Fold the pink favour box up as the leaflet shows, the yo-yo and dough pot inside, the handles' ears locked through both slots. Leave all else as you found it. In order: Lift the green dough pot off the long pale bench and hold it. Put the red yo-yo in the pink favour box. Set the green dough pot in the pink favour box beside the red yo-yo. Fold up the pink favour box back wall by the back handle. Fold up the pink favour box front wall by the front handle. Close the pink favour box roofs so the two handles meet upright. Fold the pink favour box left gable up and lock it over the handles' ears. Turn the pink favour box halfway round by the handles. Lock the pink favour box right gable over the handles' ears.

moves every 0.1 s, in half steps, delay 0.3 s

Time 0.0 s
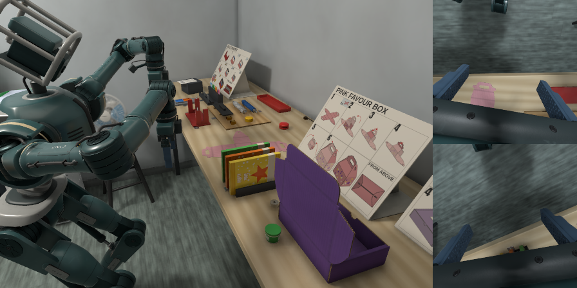C527 R456611457500600501496499600110e438568385 L438591530500600500497500600110e395548590

hold
R500496500 L500496500
R500482500e500482500 L500482500e500482500
R500466500e500466500 L500466500e500464500
R500456500e500456500 L500456500e500456500
R500448500e500454500 L500448500e500456498
R500454500e500458500 L500452500e500458498
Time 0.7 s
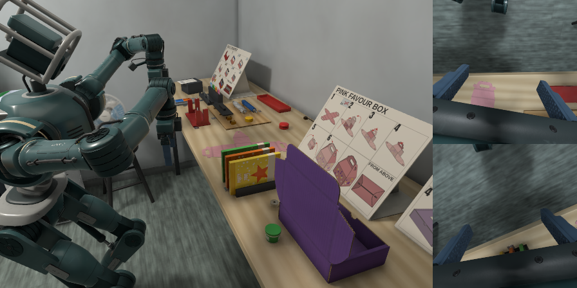C527 R456607457500600500496500600110e437566385 L438588530500600500497500600110e395546590

R500460500e500460500 L500460500e500460500
R500460500e500460500 L500462500e500460500
R500462500e500460500 L500462500e500462500
R500464500e500462500 L500464500e500464500
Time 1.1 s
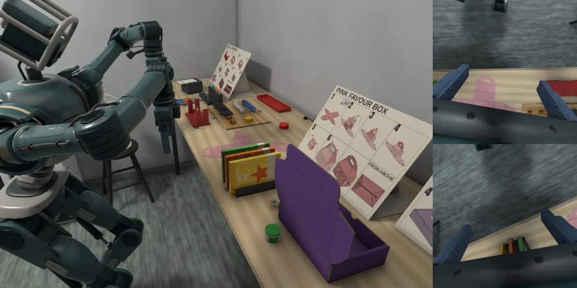C527 R456597457500600501496499600110e437556385 L438577530500600500497500600110e394537590

R500474500e501468498 L500474500e500466502
R500488500e501482498 L500488500e500480502
hold
hold
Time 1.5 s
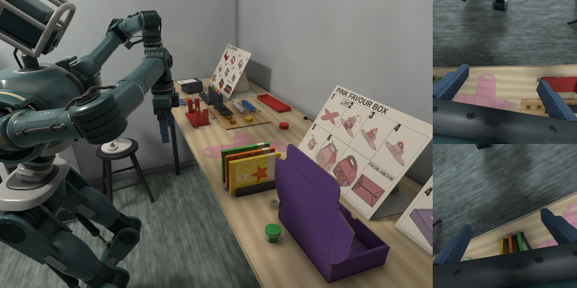C527 R456589457500600501496499600110e437547385 L438569530500600500497500600110e394528590

hold
hold
B501500499
L500500500 B507498492
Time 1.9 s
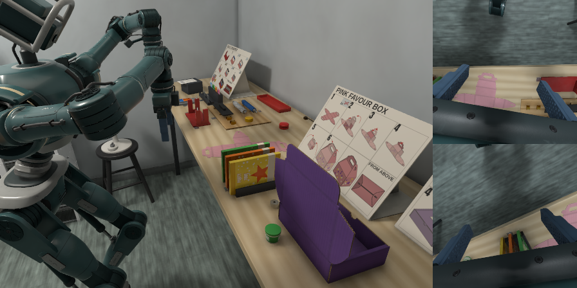C527 R456588457500600501496499600110e438545385 L438569530500600500497500600110e395526590

B518494478
B531489463
B542485450
B551482440
B555480434
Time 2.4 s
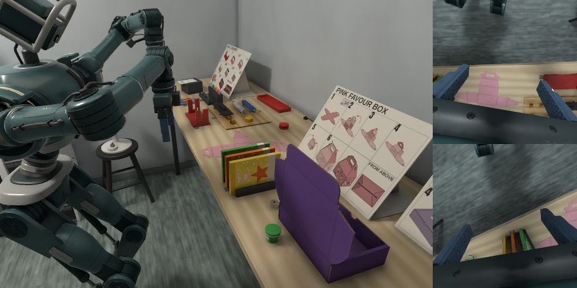C527 R458588454500600500499500600110e438545382 L443568527500600500500500600110e402526588

B556480432
B554480434
B550482440
B542485449
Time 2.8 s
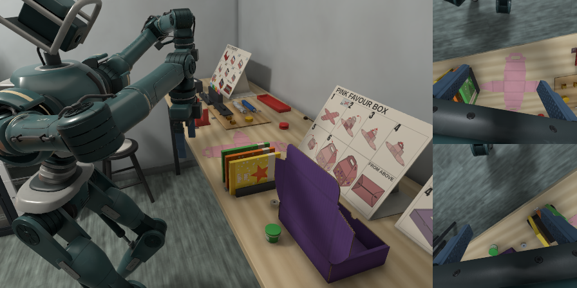C527 R475588427500600500516500599110e443545360 L473569502500600500517500598110e443526570

B532489461
B521493475
B508497490
hold
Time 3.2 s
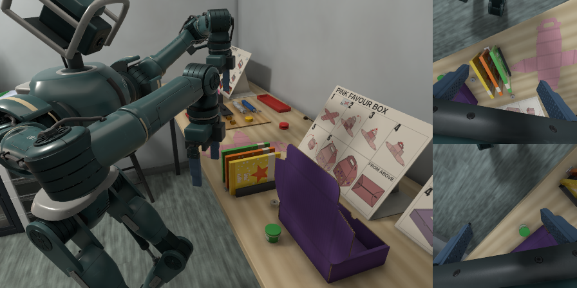C527 R488588397500600501535499594110e443545338 L499569470499600500535500594110e482525543

hold
hold
hold
hold
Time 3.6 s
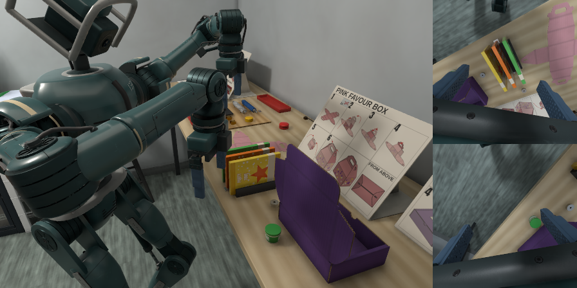C527 R489588389500600501539499592110e442545332 L504569462499600500540500592110e491526536

hold
R496500493502518501493 L499512488505516505493
R492500483505538505481 L500524473511536510481
R488502476508552506500 L501534461513552513500
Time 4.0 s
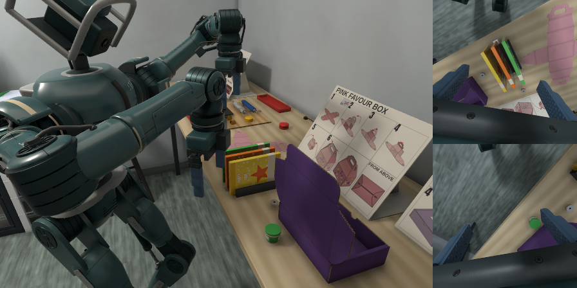C527 R489588390500600500539499592110e442545332 L504569463500600500540500592110e491526536

R485502473508564508484 L502540456516562517484
R485500471508568508500 L504542454518566516500e537500413
R485500471510570508494 L505544452520566514494e532500408
R485500471512570505500 L506544454521566511500e529506405
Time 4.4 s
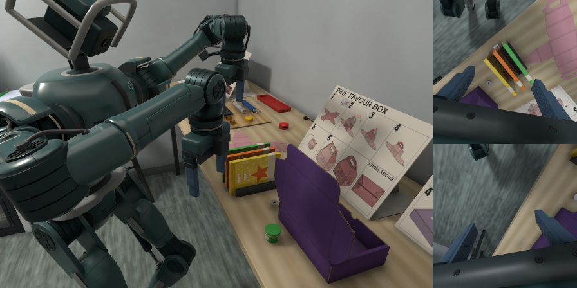C527 R488588386498600504560498580091e439546329 L504573457494600507561498579091e496525528

R487500470511568504500 L507542453523566509500e523512404
R489500472511570504500 L509540453524566505500e510500401
R489500472513570501500 L509540453523566501500e497492402
R489500470512568499500 L511540452524566498500e494500405
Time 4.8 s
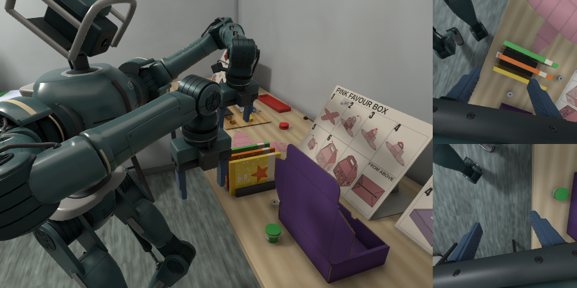C527 R484588380497599514593498537076e431547323 L505583447491596527592498539077e504526508

R491500469512568497500 L513540450524566496500e486500407
R493500469512570497500 L517540449523566493500e477494411
R493500469511570495500 L517540449522568489500e477502419
R492498467511568493500 L516540447522568487500e479512429
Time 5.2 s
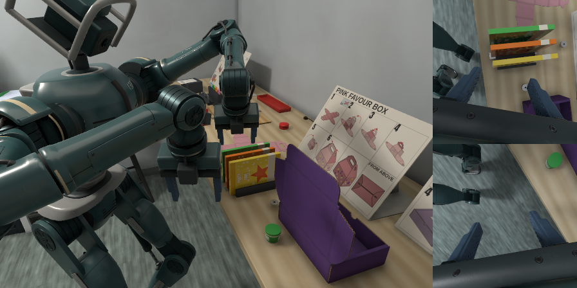C527 R482588373505597523599498484076e419549317 L507592436508589545599498488077e505526485

R492498467508568492500 L515540443519566485500e479516435
R492500465508570490500 L517538441516566482500e478514443
R492500465506570490500 L517538441514566480500e485520454
R491500463505570488500 L514538437511566479500e486522460
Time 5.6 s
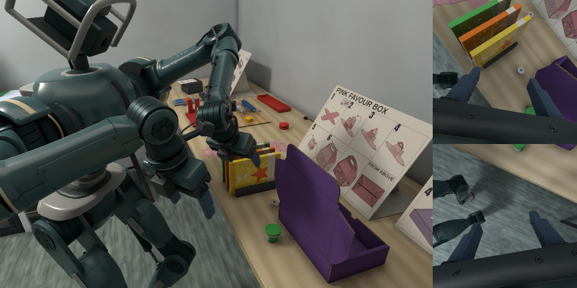C527 R480588366522595524577499436076e406550313 L511602425539579548580498440077e500527467

R491498463504568489500 L514540435509566477500
R491498461504568489500 L512538436507568476500e494526473
R491500463501566487500 L510536438505564476500e512542489
R491500471500552490500 L507530451502552483500e519546502
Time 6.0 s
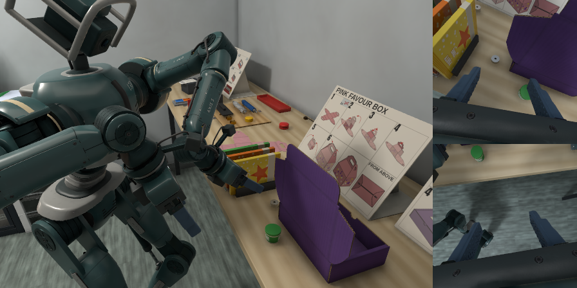C527 R478588358539591512532499405076e395552312 L514610411569566529540498408077e496532455

R493500479501536494500 L504522466501536487500e515536505
R497500488501520498500 L502510481501518494500e509520504
L501504496500506498500
hold
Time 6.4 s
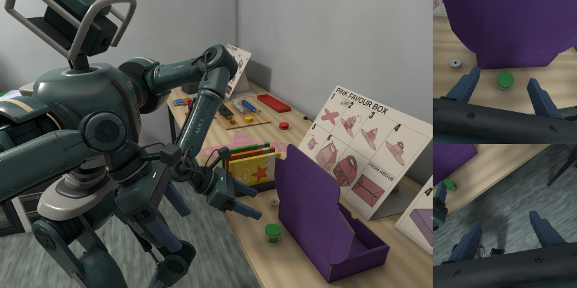C527 R477588350549587492486499401076e389552312 L516618398585553495494500400077e497540452

L500500502
hold
L500500500
L506512501e507512504
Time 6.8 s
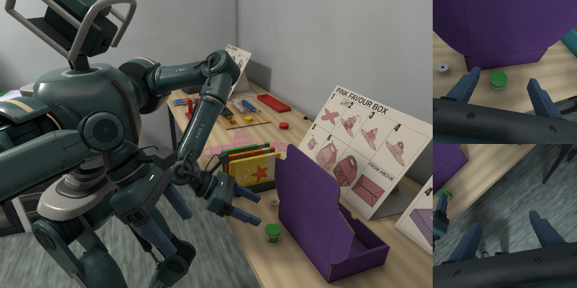C527 R476588349549587489477500403076e389553312 L517620396586550487485500401077e498542452

L516532500e516540508
R500500500 L527548502500500500496e519554510
L531558501e520564514
L531556501500500500492e515564511
L527550500500500500492e511552512
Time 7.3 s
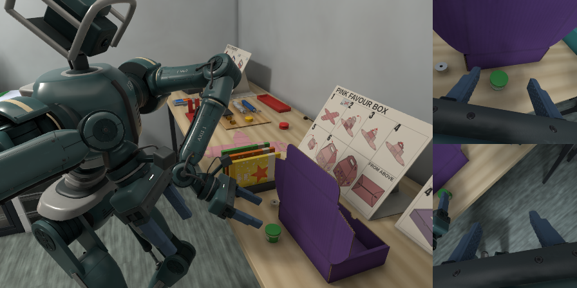C527 R476588349549587489477500403076e389552312 L518623396586550487485500401077e500546453

L524540498500500500492e506540507
L520534497e504536507
L514524497e504528509
hold
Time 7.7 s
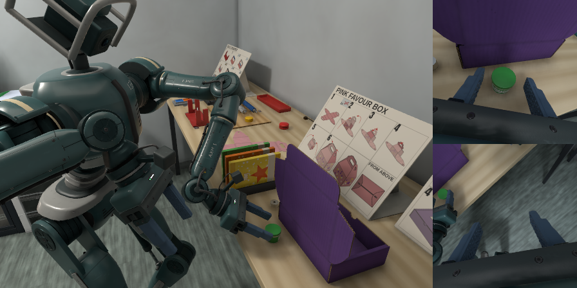C527 R476588349549587489477500403076e389552312 L525635396586550488486500401065e503559456

hold
hold
L500500500500500500492
hold
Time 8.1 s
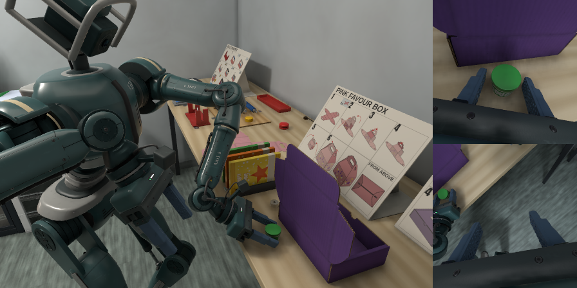C527 R476588349549587489477500403076e389552312 L528640396586550488486500401058e504565457

hold
hold
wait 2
L500500500500500500492
hold
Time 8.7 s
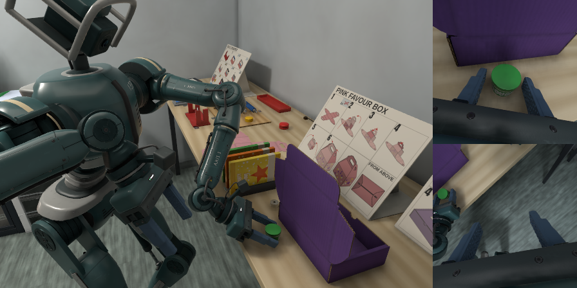C527 R476588349549587489477500403076e389552312 L528640396586550488486500401053e504565457

L500500500500500500492
hold
hold
hold
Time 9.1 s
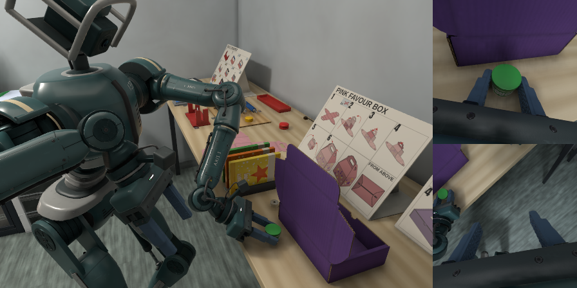C527 R476588349549587489477500403076e389552312 L528640396586550488486500401041e504565457

L500500500500500500492
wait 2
L488478501
L474456504
L464434506500502500500
L458422506500504500500
L463422500500514500500
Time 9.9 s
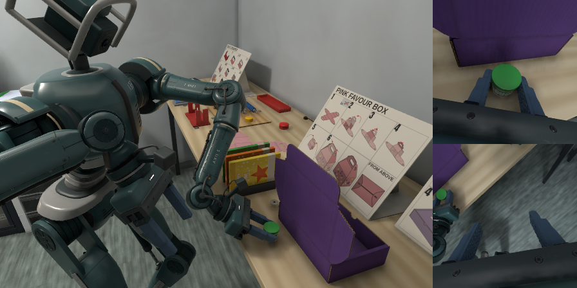C527 R476588349549587489477500403076e389552312 L526637396586550487485500401040e504564457

L475430498500526500500
L488442495500534500500
L494452493500538500500
L497454497500548500500e511442571
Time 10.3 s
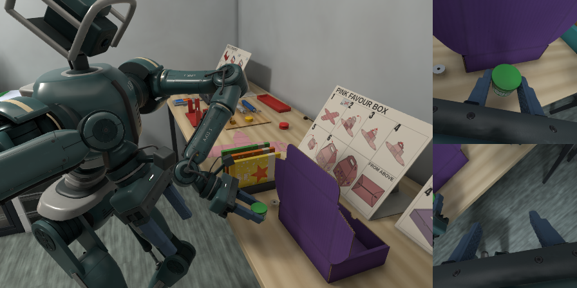C527 R476588349549587489477500403076e389552312 L518620396584550480477500403040e505553460

L497452503502558500500
L492454520502566500500
L490460535500570500500
L486466546500572502500e490488669
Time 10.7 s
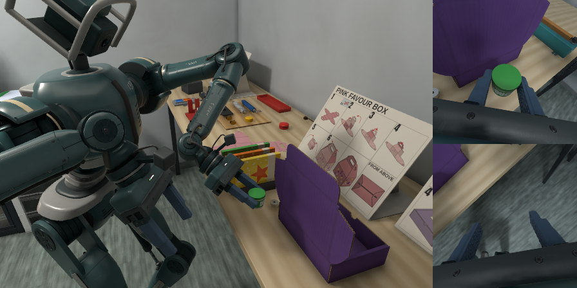C527 R476588349549587489477500403076e389552312 L516609396573550453446500416040e507541473

L486470555502572501500e476504662
L485470557500570500500e462494636
L485470557498568500500
L488478546500554502500
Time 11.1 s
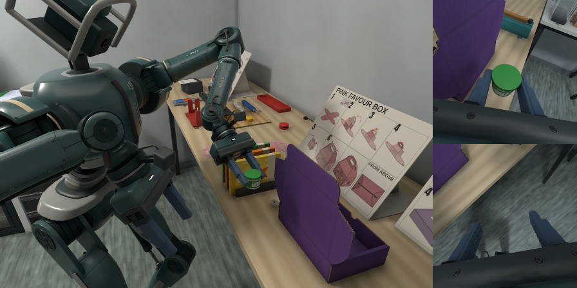C527 R476588349549587489477500403076e389553312 L514600404539550423410500455040e507533505

L494484534502538501500
L498492517502520500500
L501498504
hold
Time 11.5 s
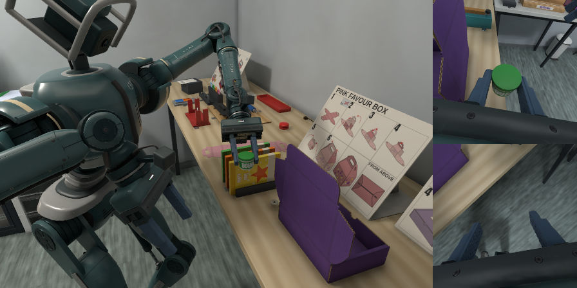C527 R476588349549587489477500403076e389552312 L510594415500550413400500500040e499531527

hold
hold
B499502501
B499505504
L500500502 B499508506
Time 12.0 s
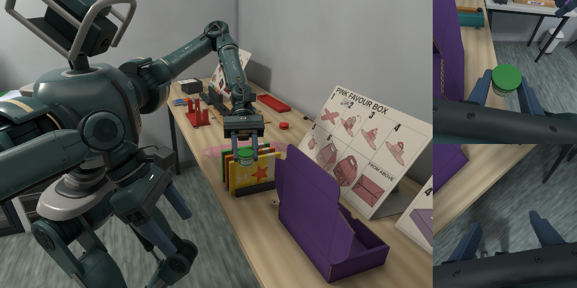C527 R476588349549587489477500403076e389552312 L510594416496550414400500505040e498530529

B499512508
B498515511
B498518513
B498521515
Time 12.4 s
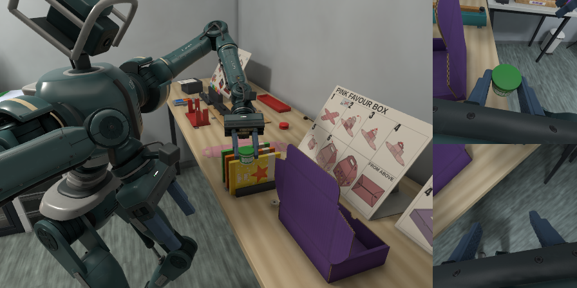C527 R478588352549587490478500402076e391552313 L511594420497550414400500504040e497530532

B497523517
B497526519
B497528521
B496531523
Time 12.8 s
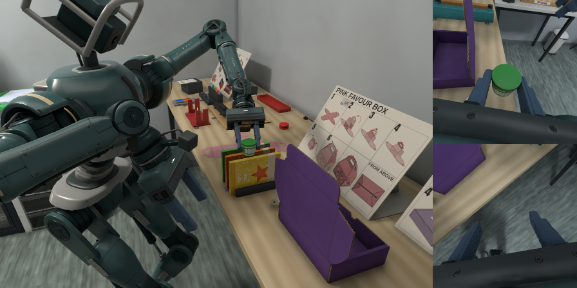C527 R484588364549587492483500402076e399552321 L515594433501550414400500499040e496530543

B496533524
B496534525
B496535526
B495536526
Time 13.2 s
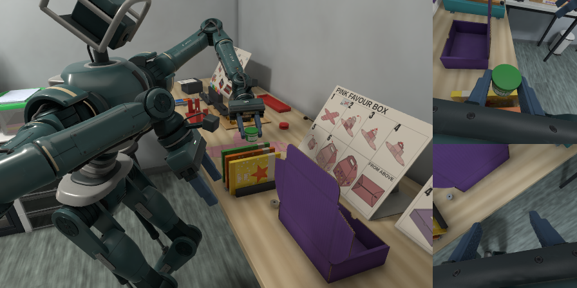C527 R493588382550587495489500401076e410552333 L519594454507550414400500493040e493530561

B495537527
B495538528
B495538528
B495538527
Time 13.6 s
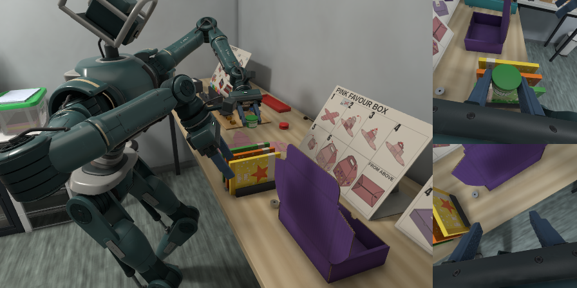C527 R502588405550587499497500400076e423552349 L522594479513550415401500485040e488530583

B496537527
B496537527
B495536527
B495535525
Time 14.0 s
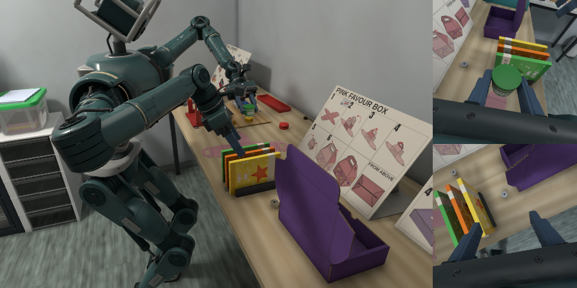C527 R510588431550587503506500400076e436552368 L523594506521550416403500476040e480530607

B496533524
B497531523
B497529521
B497526519
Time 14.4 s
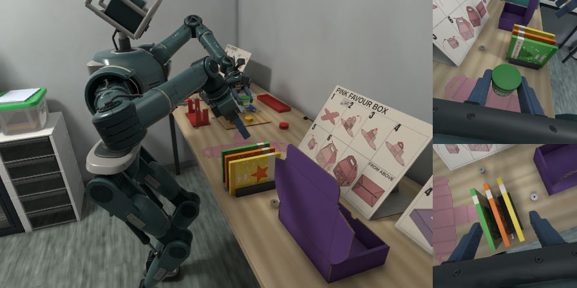C527 R514588455549587507514500401076e446552387 L522594531528550418405500468040e470530628

B497524518
B497521516
B498518513
B498515511
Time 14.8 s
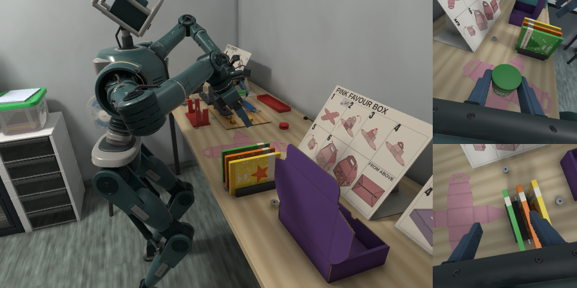C527 R517588475549587510520500402076e454552402 L519594550533550420407500462040e462530645

B499513509
B499510507
B499506504
hold
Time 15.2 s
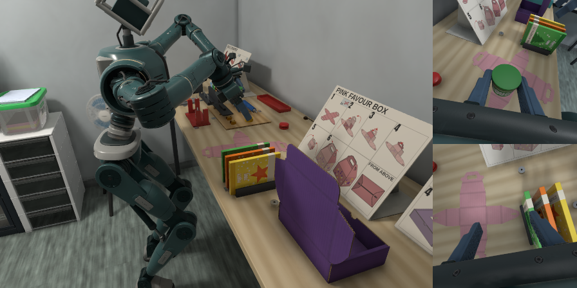C527 R518588487548587512524500403076e458552413 L517594562536550421409500459040e455530655

hold
hold
hold
hold
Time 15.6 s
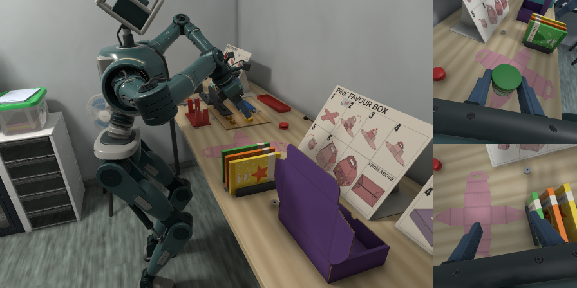C527 R518588490548587513525500403076e459552416 L517594566537550422409500458040e453530659

R513508520500498500500 L500506498500502500500
R527518545500496500500 L501514494500504500500
R542528566500492500500 L503522493500508500500
R549534579500490500500 L502526491500510500500
R553538584500490500500 L501532487500510500500
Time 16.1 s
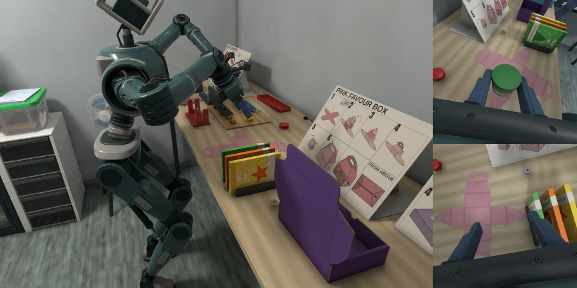C527 R519589491548587513526500403076e461552417 L516594565536550421409500458040e454530659

R553536586500490498500e574500569 L503538485500512500500
R553536586500490498500e566500571 L503540485500514500500
R553536586500490500500 L501540485500514500500
R555536586500490500500 L503542485500514500500
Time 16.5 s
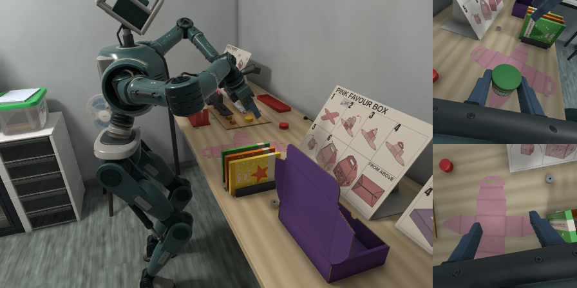C527 R530596508547587516532500405076e477552429 L517600563531550419407500465040e458535658

R555536586501490498500 L503542485500514500500
R555536584501490498500 L502542483500514500500
R553534586500490498500 L500540484500514500500
R553534586500490498500 L501538485500514500500
